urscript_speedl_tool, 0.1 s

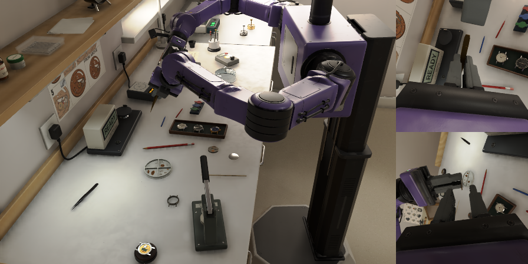R -135 564 1121, -30 50 -81, -39 71 58, 30. L -154 595 1051, -40 71 58, 87 50 -1, 10. Base. Camera 1674, -2 58 81, 100 4 0

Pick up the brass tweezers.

speedl(in_tool([0.000, 0.000, 0.000, 0.00, 0.00, 0.00]), a=5) # right
rq_move(174) # right
speedl(in_tool([0.000, 0.000, 0.000, 0.00, 0.00, 0.00]), a=5) # left
rq_move(255) # left
set_base([0.000, 0.000, 0.00])
